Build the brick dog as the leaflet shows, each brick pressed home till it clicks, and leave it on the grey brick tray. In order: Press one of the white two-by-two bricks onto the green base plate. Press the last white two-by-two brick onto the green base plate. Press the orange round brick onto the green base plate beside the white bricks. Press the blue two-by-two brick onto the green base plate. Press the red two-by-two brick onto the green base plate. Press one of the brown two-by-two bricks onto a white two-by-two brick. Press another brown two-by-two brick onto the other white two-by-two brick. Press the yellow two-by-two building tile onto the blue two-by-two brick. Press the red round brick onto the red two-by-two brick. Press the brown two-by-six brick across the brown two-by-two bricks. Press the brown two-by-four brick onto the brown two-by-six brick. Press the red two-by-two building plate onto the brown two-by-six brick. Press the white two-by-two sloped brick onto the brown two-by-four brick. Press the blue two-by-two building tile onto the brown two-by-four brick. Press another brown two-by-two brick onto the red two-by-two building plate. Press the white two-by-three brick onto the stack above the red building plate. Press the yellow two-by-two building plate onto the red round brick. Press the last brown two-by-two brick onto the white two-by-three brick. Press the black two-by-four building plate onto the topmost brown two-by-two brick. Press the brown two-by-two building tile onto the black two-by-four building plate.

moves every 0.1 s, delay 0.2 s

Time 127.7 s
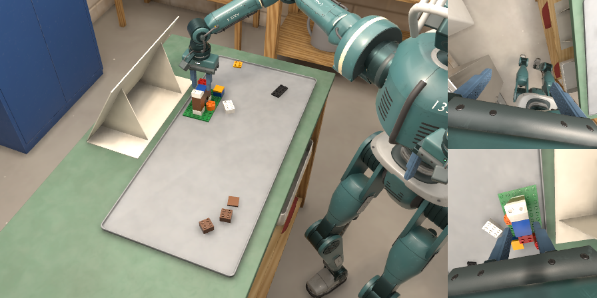C547 R483747545500600499406500534041e551664561 L600674374500600501444499583110e670622346

R507488459
R508501451500498500500
R509509449
R509510450500498500500
R508511449500498500500
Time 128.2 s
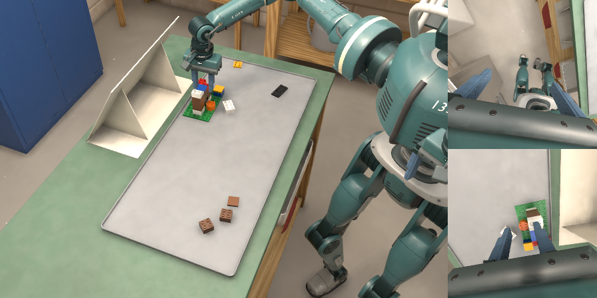C547 R486738529500600500405500532041e550664561 L600674374500600501444499583110e670622346

R508511449499498500500
R508510449499498500500
R509510449500498500500e481536480
R509511450500498500500e480534475
R508511449500498500500e481532473
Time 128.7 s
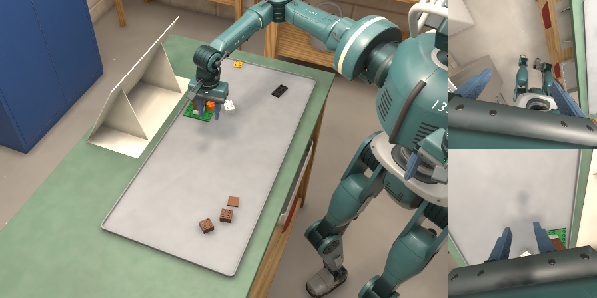C547 R490744501500600499404500529041e542680556 L600674374500600501444499583110e670622346

R509511449500498500500e481532468
R508510450500498500500e483530466
R509510450
R509510449500498500500
R509511449
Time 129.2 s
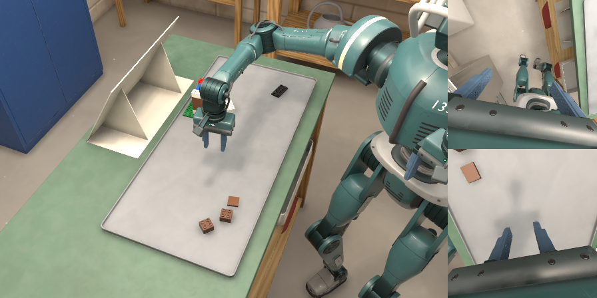C547 R495750474500600500403500525041e532698540 L600674374500600501444499583110e670622346

R508511450499498501500
R508511450499498500500
R509511451500498500500
R508511456500498500500
R507511463
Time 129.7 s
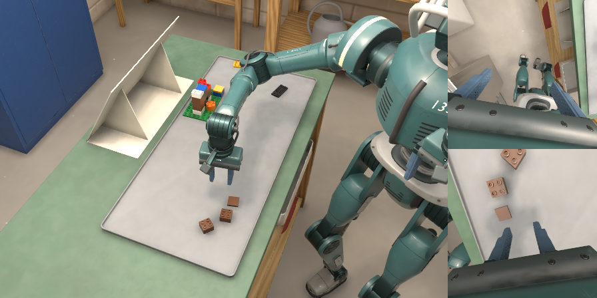C547 R500756447500600500402500522041e526709517 L600674374500600501444499583110e670622346

R504511473
R502511484500499501500
R501506493
R501502498
hold
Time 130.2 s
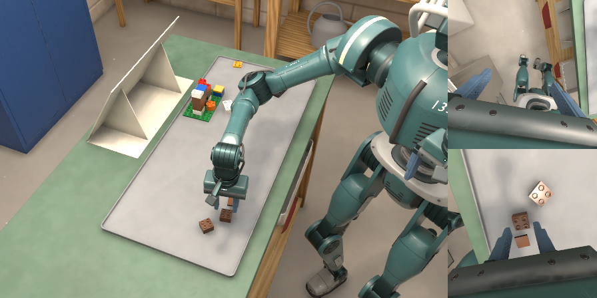C547 R503762429500600500402500520041e525713501 L600674374500600501444499583110e670622346

hold
R500505501
R500510501500501500500
R500513501
R500512500
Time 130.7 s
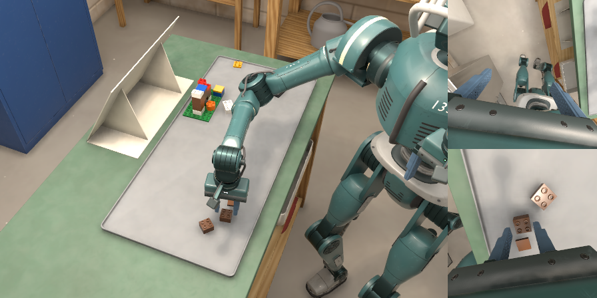C547 R504764429500600500402500519041e525713501 L600674374500600501444499583110e670622346

R500508500
R500505500
R500503499
hold
R500500500
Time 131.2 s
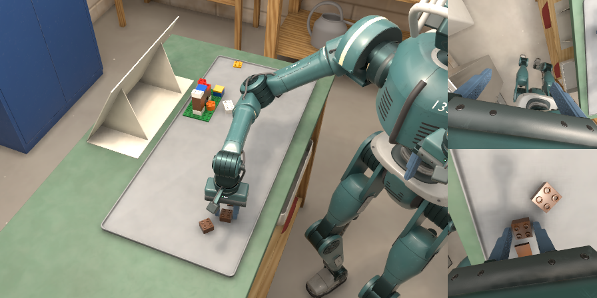C547 R504768429500600500402500520041e526715501 L600674374500600501444499583110e670622346

R500499500500500500460
hold
R500500500
hold
hold
hold
